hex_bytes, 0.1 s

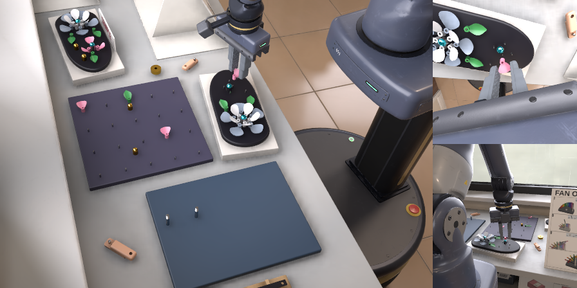R 98 729 812, 3 100 4, -67 -1 74, 20. Base. Camera 815, 5 77 63, 100 -7 0

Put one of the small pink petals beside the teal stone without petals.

7FF7FF816800800800FFA800800800
